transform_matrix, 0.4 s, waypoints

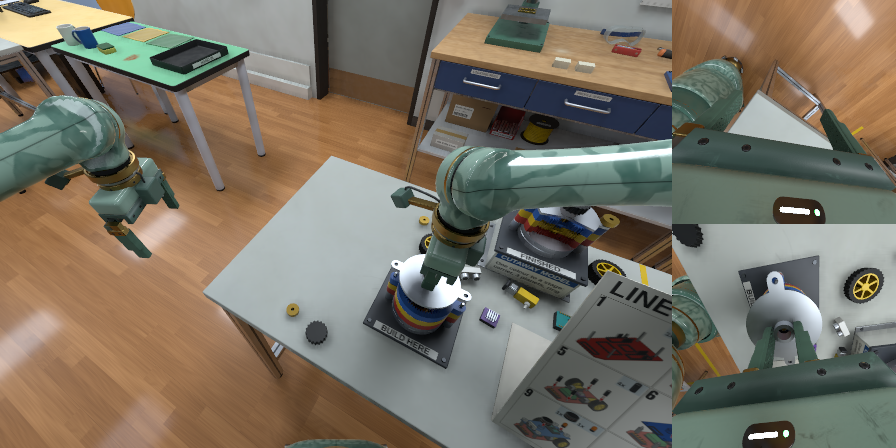R 388 -162 142, 0 0 -100, 90 -43 0, 27. L 490 341 149, 1 0 -100, 100 -6 1, 110. Base. Head 0 50. Camera 144 0 568, 64 0 -77, 0 -100 0
right matrix: 0.432 0.902 -0.004 0.388 0.902 -0.432 0.002 -0.162 0.000 -0.005 -1.000 0.142; gripper: 0.027
left matrix: 0.064 0.998 0.006 0.490 0.998 -0.064 -0.003 0.341 -0.003 0.006 -1.000 0.149; gripper: 0.110
base: 0.000 0.000 0.000
head: 0.002 0.872

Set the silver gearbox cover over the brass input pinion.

right matrix: 0.432 0.902 -0.004 0.386 0.902 -0.432 0.001 -0.165 -0.001 -0.005 -1.000 0.135; gripper: 0.000
head: -0.001 0.875
